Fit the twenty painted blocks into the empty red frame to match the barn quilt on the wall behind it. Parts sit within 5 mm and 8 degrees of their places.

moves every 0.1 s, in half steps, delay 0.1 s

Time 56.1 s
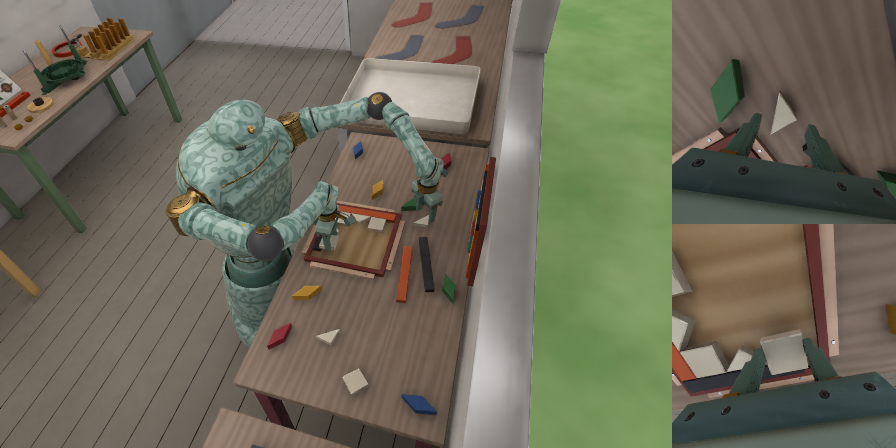C548 R469799502500600500471500404053e433727441 L552799525500600500549500413061e516724585

hold
R499506503500502500500 L498514497
R500514504 L499528494499500498500
R502518503 L500532496
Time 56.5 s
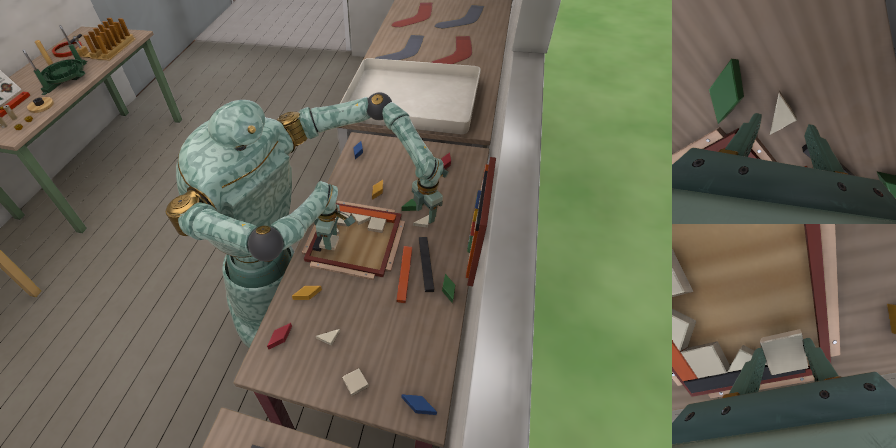C548 R469800502500600500470500405053e434727441 L552801525500600500549500413061e516725585

R501516502 L499530498
R498516501 L497522499
R498516501 L498514501
R500512500
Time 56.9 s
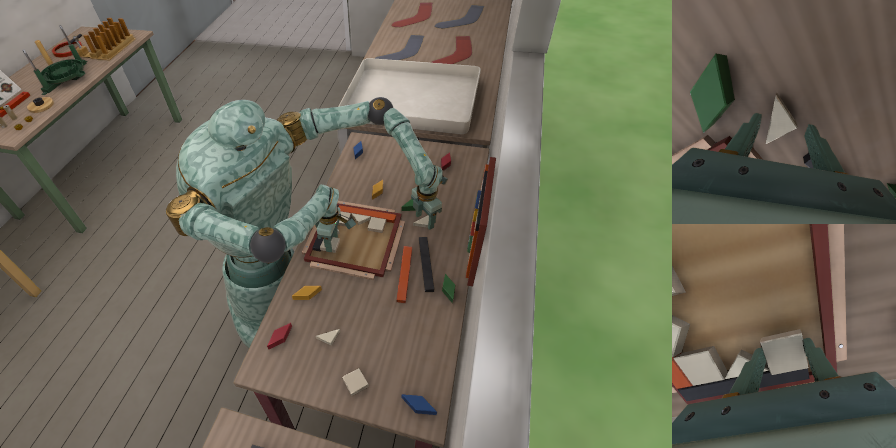C548 R470804503500600500470500405053e435731442 L552808524500600500550499413061e517728583

R500506500
R498502501
hold
hold
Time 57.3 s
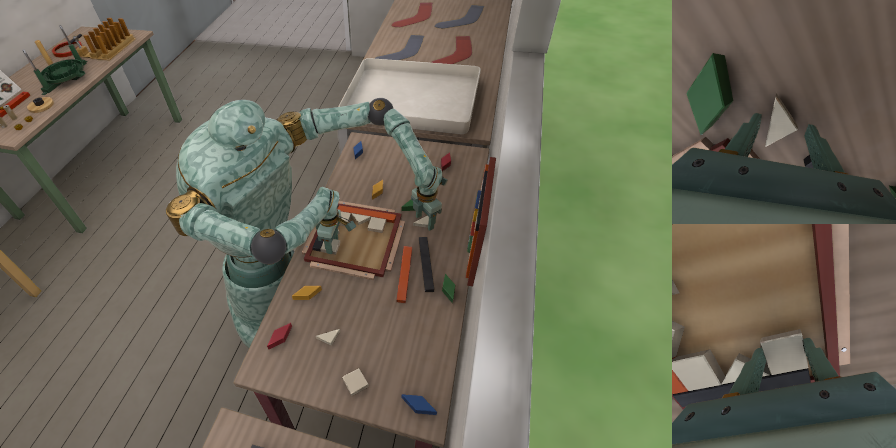C548 R470806503500600500470500405053e435731442 L552808524501600500550499413061e517728583

R500500500500500500519 L500498500498500501470
hold
L498500501500500500500
R498498501
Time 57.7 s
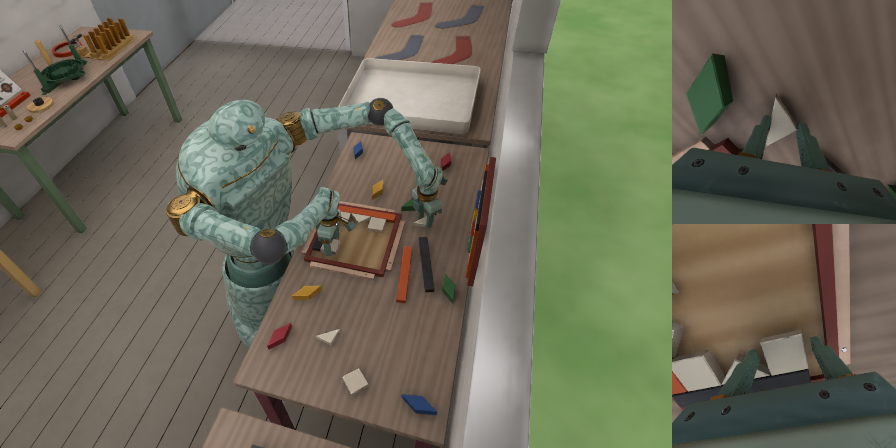C548 R470806503500600500470500405072e435731442 L552808524500600499550499413037e517729584

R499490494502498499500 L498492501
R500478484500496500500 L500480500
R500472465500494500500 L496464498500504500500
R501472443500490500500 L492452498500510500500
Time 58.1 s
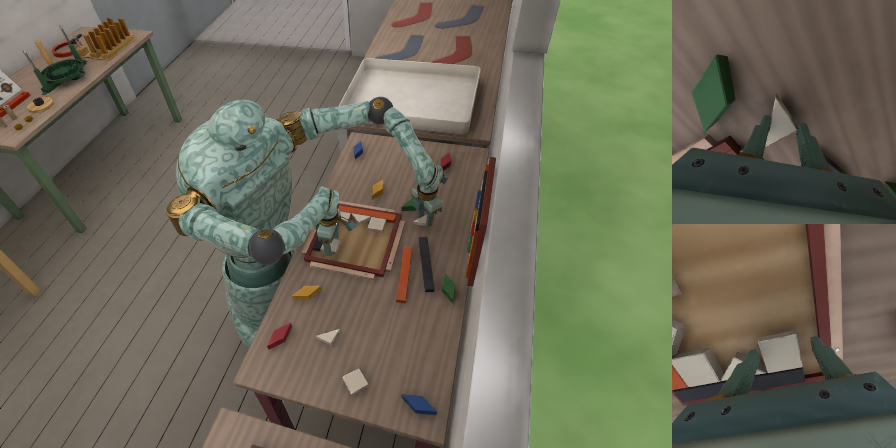C548 R470803500500600500472500404072e434730441 L552805524500600499549499413037e517728584

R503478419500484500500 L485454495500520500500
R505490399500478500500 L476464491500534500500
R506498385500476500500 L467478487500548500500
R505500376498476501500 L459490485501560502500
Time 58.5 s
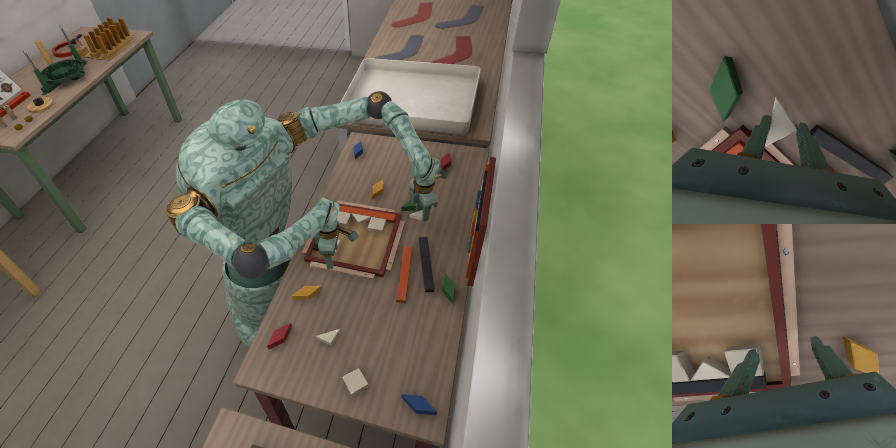C548 R471799481500600501485501401072e425729429 L548797523501600499530499405038e516724586

R504500374498476501500 L453498484501568502500
R507500375499476498500 L450500483500572500500e500500500
R507498375499476498500 L450500483500574500500
R504498374498474501500 L449498481501576502500
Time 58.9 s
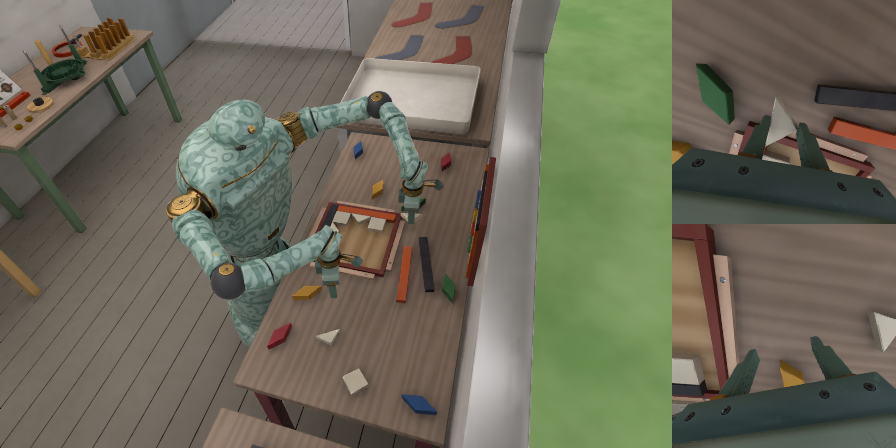C548 R472799453500600501504501400072e411734417 L538796519500600499478499402037e516724587

R506500373498474501500 L449500481501576502500
R507500375497476499500 L449500481501574502500
R507498375497476499500 L450498483500574500500
R507498375497474499500 L450498483498574501500
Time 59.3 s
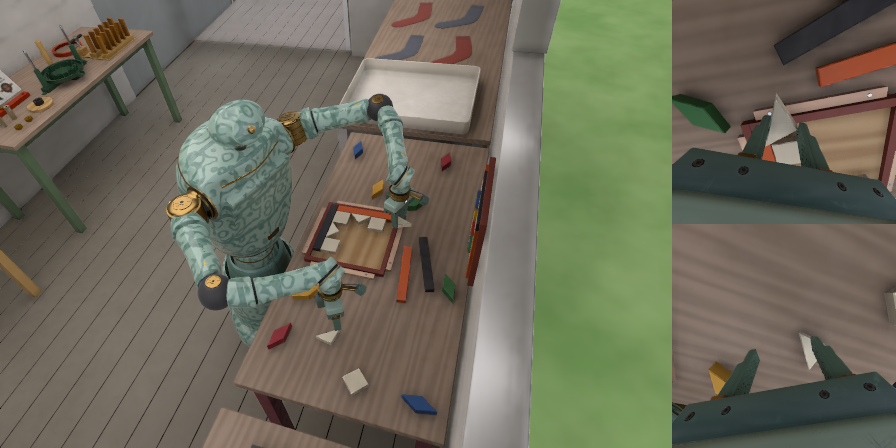C548 R474799421500600501525501403072e402739412 L525796515500600500423500436037e516726585

R508498379499476498500 L450500483499574503500
R508500388500478500500 L449500481501576502500
R508498404497480499500 L450500483500572500500
R506498424497484499500 L456500484500566500500
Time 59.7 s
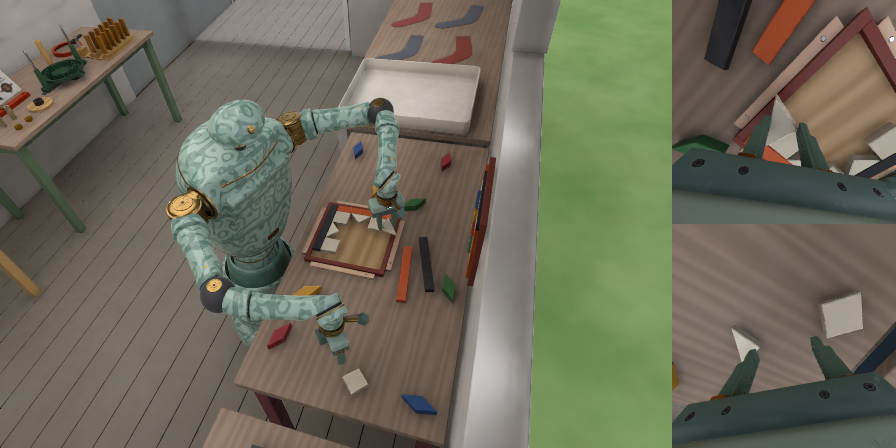C548 R475800396500600501541501409072e404742413 L514796511500600500401500487037e517729582

R504496444497488499500 L462504487500556500500
R505498462497492499500 L468508489500546500500
R506498478497496499500 L477512493500534500500
R504498491 L485510495500522500500
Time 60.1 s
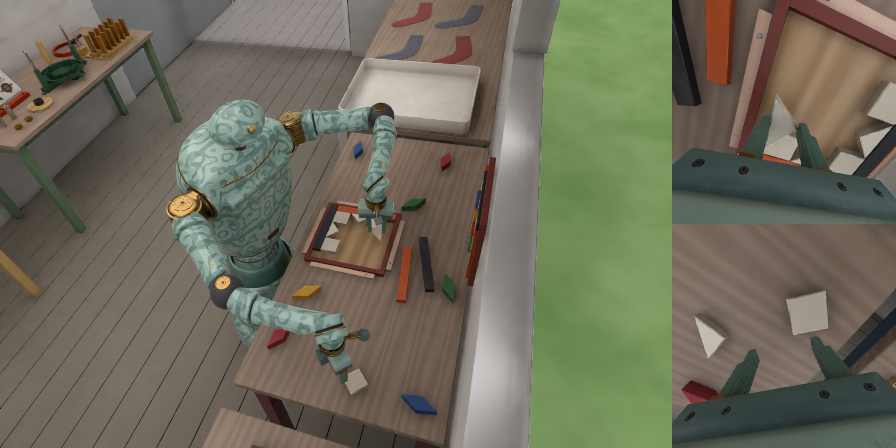C548 R475800387500600501547501412072e409743416 L507798508500600500403500523037e517731579

R501498497 L490506499498514501500
L493502500
L497500499500502500500
hold
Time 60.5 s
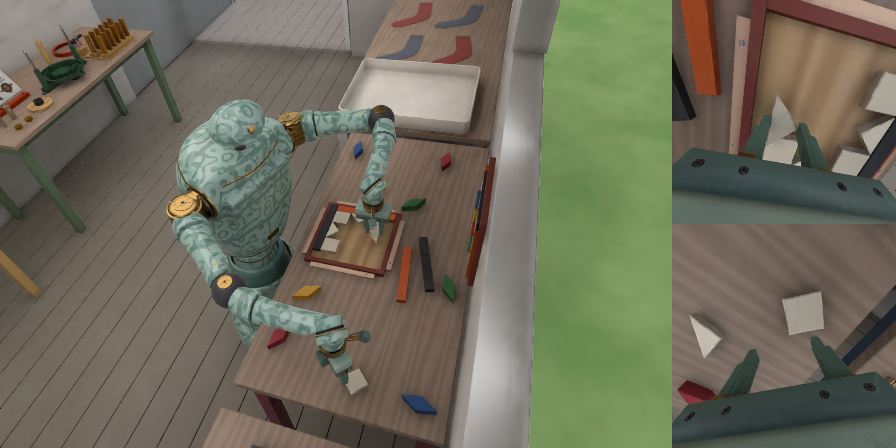C548 R476799386500600500547500412072e409742416 L506799508500600500405500530037e517733579

hold
hold
L500506500
L498514497
L498518497
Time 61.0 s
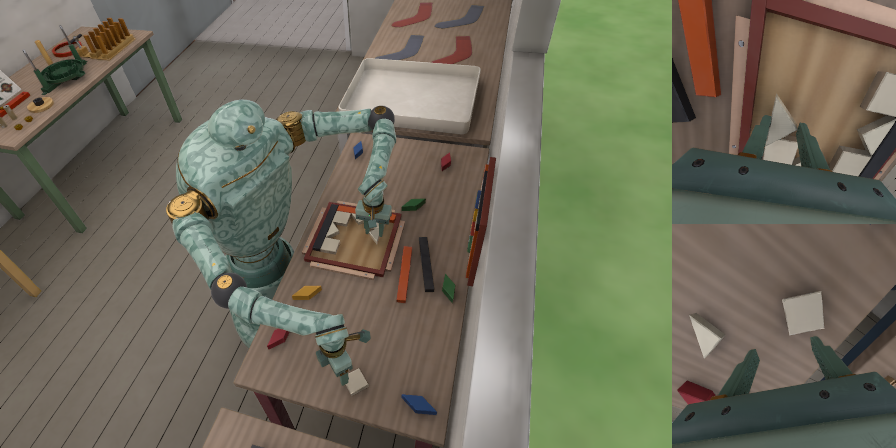C548 R476799386500600500547500412072e409742416 L506800508500600500405500530037e517733578

L499518498
L498518501497500499500
L498516501
L499512503
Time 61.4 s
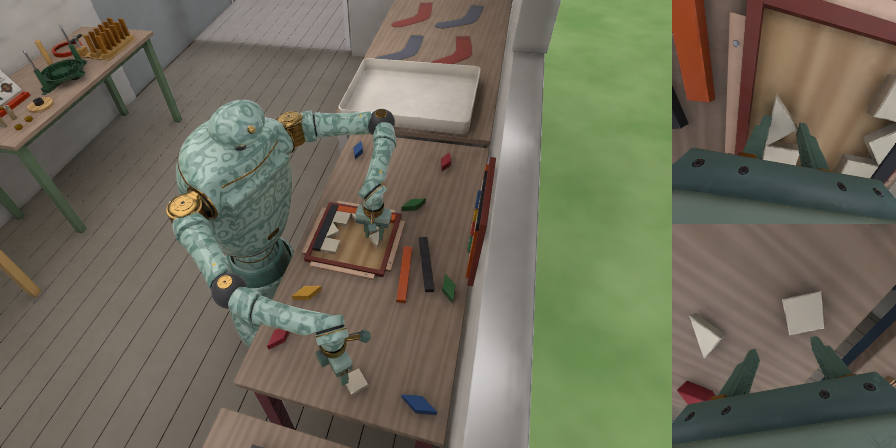C548 R476799386500600500547500412072e409742416 L506805507500600499405500530037e517736578

L500506500
L500502500
hold
hold
L498500501500500500510
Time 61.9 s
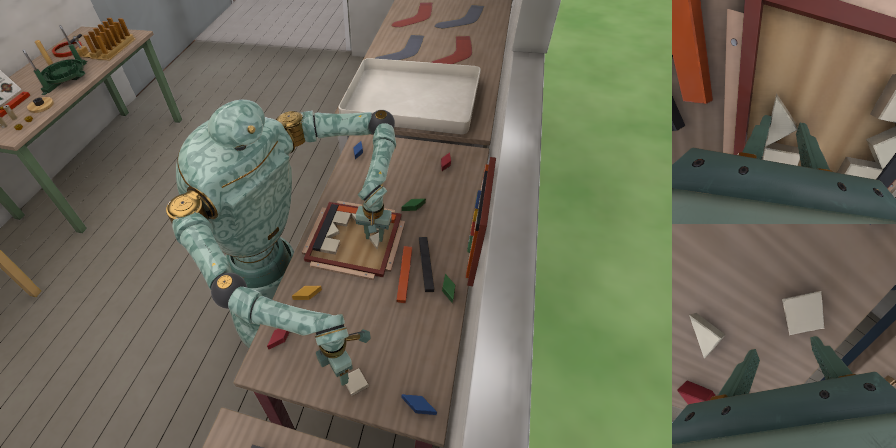C548 R476799386500600500547500412072e409742416 L506806507500600499405500530037e517737578

hold
hold
hold
L500492500
L500478500
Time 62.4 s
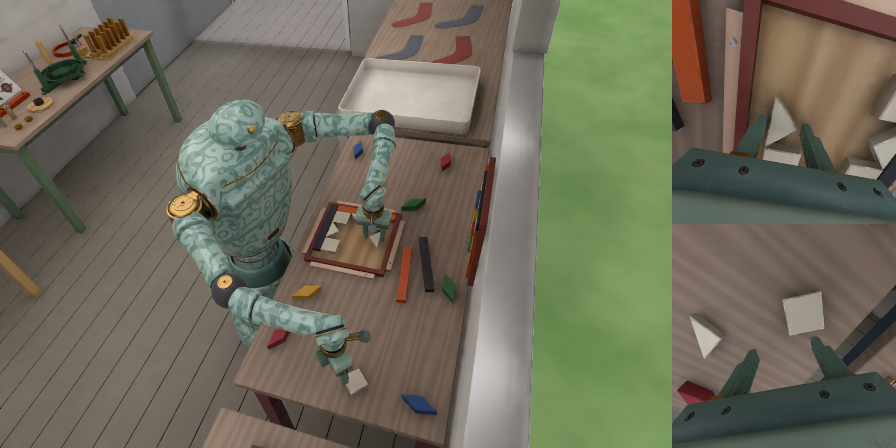C548 R476799386500600500547500412072e409742416 L506806507500600499405500530047e517737578

L503468498
L509464492500498500500
L522470478500494500500
L537486464502488499500
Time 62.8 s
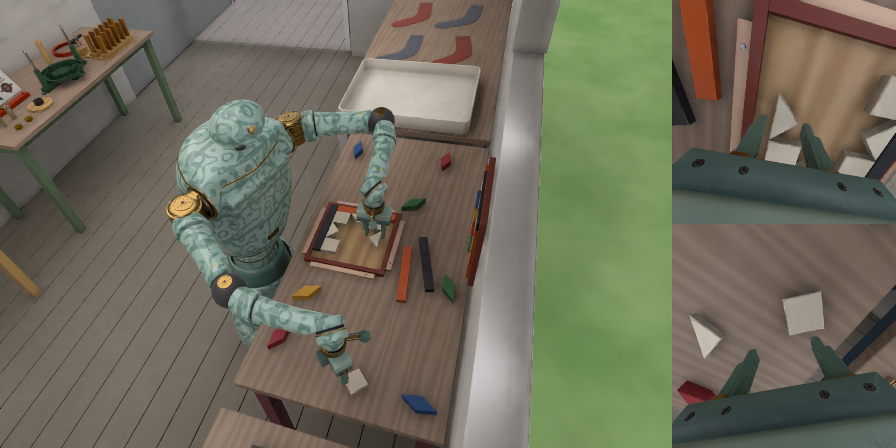C548 R476799386500600500547500412072e409742416 L507800506500600499404501529047e517733578

L554496450502484499500
L567500437500480500500
L573498431500478500500
L571498432499480498500
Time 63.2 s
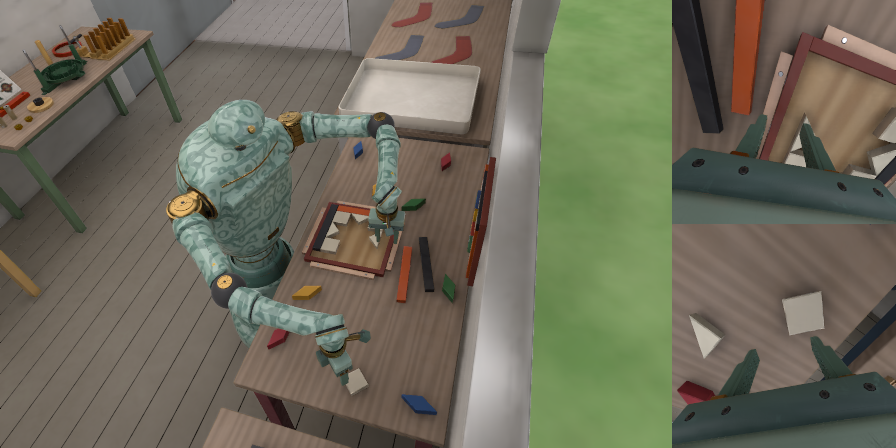C548 R476799386500600500547500412072e409742416 L520798494499600500401499516047e515734563

L562500440499482498500
L550500452499484498500
L537502464499488498500
L525504476499492498500
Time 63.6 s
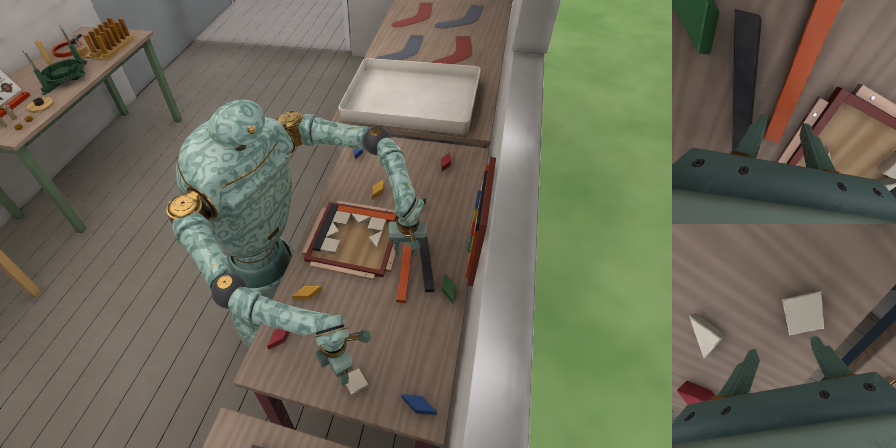C548 R476799386500600500547500412072e409742416 L532798482499600501400499504047e512736551

L517504485
L508502493501498497500
L503500498
hold
